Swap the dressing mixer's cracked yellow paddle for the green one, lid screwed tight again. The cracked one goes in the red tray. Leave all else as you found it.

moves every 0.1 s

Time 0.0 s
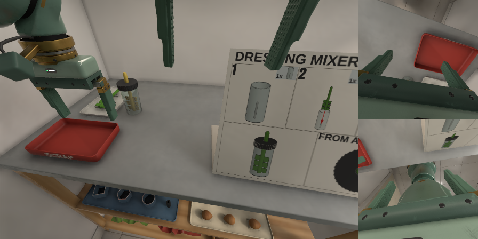C540 R517514292500600500600500493110e581484268 L451552312500600499400500508110e391515278

R500499499500500500482 L500499499500500500480
R503500498500504502500 L505498502501505499500
R508501497499511505500 L514497505504513499500
R515503496498520508500 L525495510506522498500
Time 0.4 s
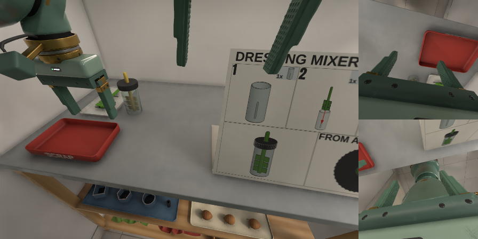C540 R519515292495600499598505481092e585485269 L455551314501600503402500521090e392516280

R520503495496527510500 L533493513508529498500
R522503495495530512500 L537491515510533498500
R523503494493532513500 L539491516512534498500
R523503493491532512500 L539491516513534500500
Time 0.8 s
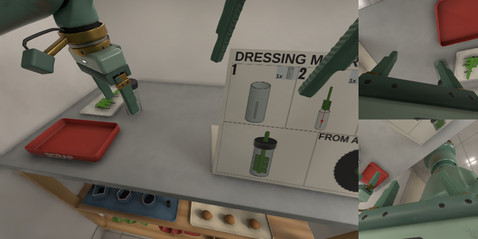C540 R527516290479598498582516445092e601494269 L469548320507599514420498559090e401518289

R523503494490531512500 L539491515513535501500e529514523
R523503494488531512500 L538491516514535502500e530516522
R523503494486531512500 L538491516514534503500e532515520
R523503494485529512500 L539491516515533505500e533515518
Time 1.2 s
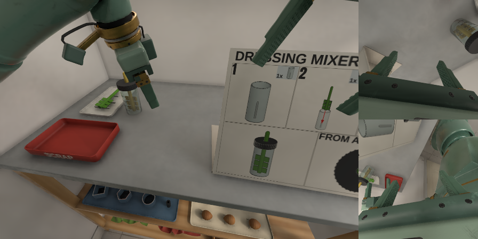C540 R539518287457590495539513409092e617504264 L488544328515595528466478592090e414524298

R523502493484528511500 L539491515516533506500e537517517
R523502493482528511500 L537490515516532506500
R522501494481528511500 L535488515516532506500
R518501497480527508500 L531486514517532506500
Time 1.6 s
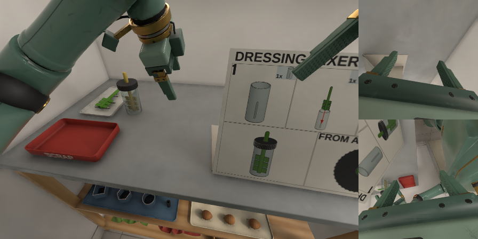C540 R548519285441580494497490401092e629515255 L503539335524589540515456589090e430531304

R512500501479526505500 L527483512517533505500
R504498505479527501500 L523482511517533504500e530525505
R498497509479527498500 L521481510517532504500e526520503
R495496510478527497500 L521480510518531504500e524514501
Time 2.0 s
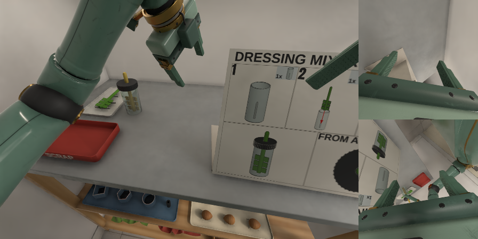C540 R550518288437578493460460418092e631517253 L514532340539580545556441558090e442539307

R495497510478527497500 L521480509520531505500
R496497510479527497500 L522480509522530505500
R496497511479527496500e493490504 L522479509523529505500
R495496511478527496500e492488504 L521479509524528505500
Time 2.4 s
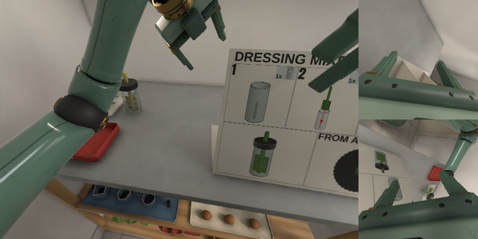C540 R548517293439579492431442457092e628513256 L523523344554570547576436508090e454544306

R495496510479528497500 L520480509524526505500
R495496510479528497500 L518482508522522505500
R495497510479527497500 L515485506519517504500
R495497509482523497500 L509490503513511502500
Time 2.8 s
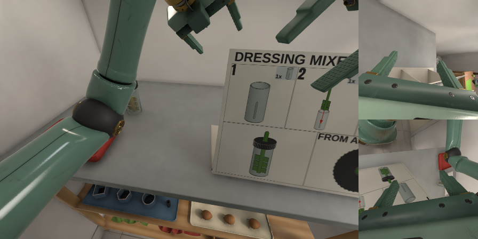C540 R546516298440579492420440507092e624510258 L530516348564560548577445466090e463546305

R496497506486518497500
R498498503492512498500 L501498499
R500499501497505499500
hold
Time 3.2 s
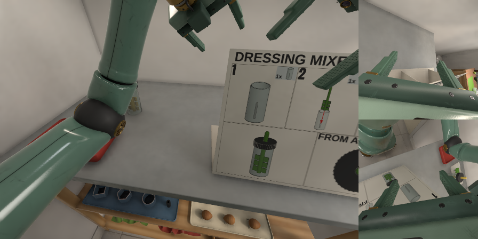C540 R545515300440580492421444525092e623508259 L531516348565559548576446464090e464546304

hold
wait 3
R499499498 L499499499
hold
hold
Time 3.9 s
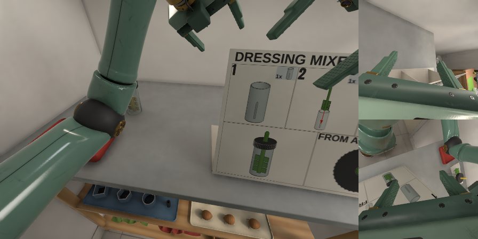C540 R545515299440580492421444525092e623508259 L531516348565559548576446464090e464546304

hold
R500500500 L500500499
hold
Re501496497 Le502501497
R500500499e502494495 L500500500e502500495
Re502493495 Le500499494
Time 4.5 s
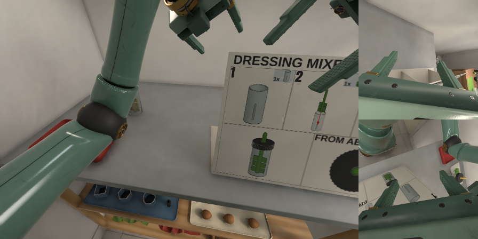C540 R545518301440580492421444524092e623509260 L531518349565559548576446463090e464549305

R500501499e502492495 Le498499493
Re502490494 L499501500e498498491
Re502489494 Le498497490
Re502488494 Le497496490
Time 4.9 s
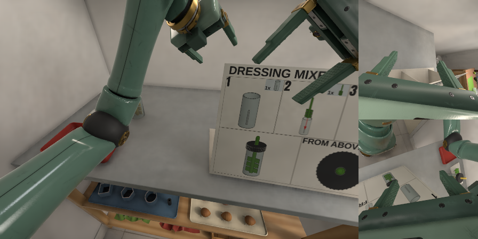C540 R546526305440580492421444525092e624512262 L531526353565559548576446463090e464555305

Re502488494 Le497495490
Re502488494 Le497495489
R500500499e502487494 Le498494489
Re502487494 L500499499e497494489
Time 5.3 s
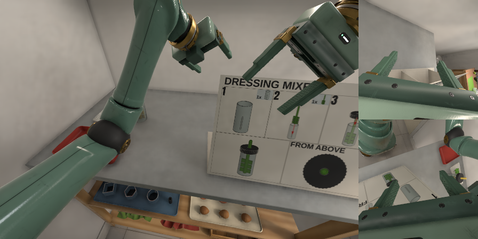C540 R546535310441580492421444524092e625516264 L532535358565559548576446463090e463562305

R500499499e501487494 Le497493489
Re501487495 Le497493489
R500499499e501489495 L499499499e498494490
Re501491496 Le498495493
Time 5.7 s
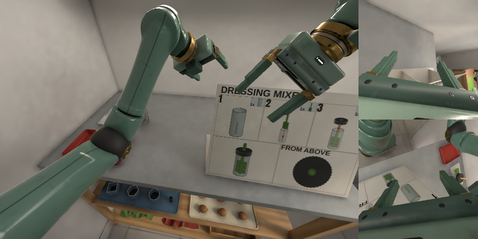C540 R547543314441580492421444525092e626519266 L532544362565559548576446463090e462567305

R500499499e500493497 Le498496495
Re501497498 L500498500
hold
L500499499
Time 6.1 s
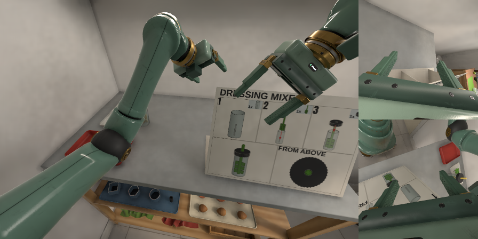C540 R547545315441580492421444525092e626520266 L532546363565559548576446464090e462568304

hold
hold
hold
B500501501
B502504510
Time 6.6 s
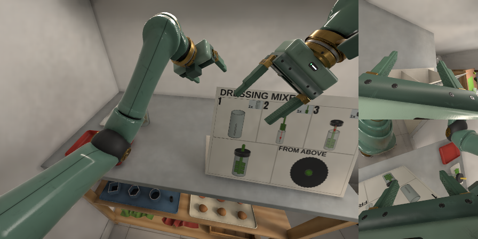C540 R547545315441580492421444525092e626519266 L532546363565559548576446464090e462568305

B505510525
B508517540
B511522553
R497499500500500500500 B512526562
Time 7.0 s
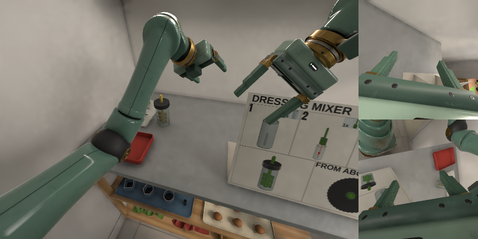C540 R547545314441580492421444525092e629519262 L532546363565559548576446464090e466568304

B513529568
B513530569
B513528565
B511524557
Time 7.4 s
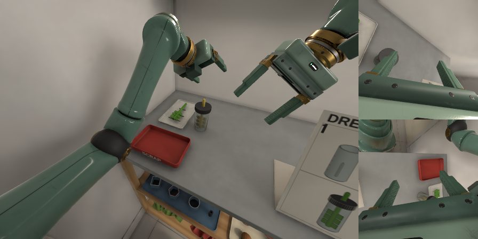C540 R547545314440580492421444525092e627519266 L532546363565559548576446464090e463568304

B509519545
B506513530
B503506514
hold
